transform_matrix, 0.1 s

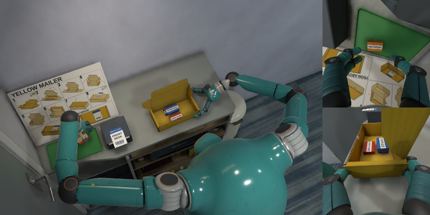R 445 -62 881, 0 92 -40, 100 1 1, 104, tips 0 -61 146, 12 60 147, -12 61 147. L 482 486 945, 18 4 -98, -26 97 0, 66, tips 0 42 146, 12 -42 147, -12 -41 147. Base. Camera -247 338 2332, 45 -16 -88, -39 -92 -4
right matrix: -0.011 1.000 -0.005 0.445 0.401 0.009 0.916 -0.062 0.916 0.008 -0.401 0.881; gripper: 0.104; thumb: 0.000 -0.061 0.146; index: 0.012 0.060 0.147; middle: -0.012 0.061 0.147
left matrix: -0.951 -0.255 0.176 0.482 -0.252 0.967 0.043 0.486 -0.181 -0.003 -0.984 0.945; gripper: 0.066; thumb: 0.000 0.042 0.146; index: 0.012 -0.042 0.147; middle: -0.012 -0.041 0.147
base: 0.000 0.000 0.000

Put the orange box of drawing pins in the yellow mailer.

right matrix: -0.012 1.000 -0.004 0.445 0.401 0.009 0.916 -0.062 0.916 0.009 -0.401 0.881; gripper: 0.089; thumb: 0.000 -0.033 0.147; index: 0.012 0.036 0.148; middle: -0.012 0.039 0.148
left matrix: -0.951 -0.256 0.176 0.485 -0.252 0.967 0.044 0.486 -0.181 -0.003 -0.983 0.933; gripper: 0.067; index: 0.012 -0.041 0.147
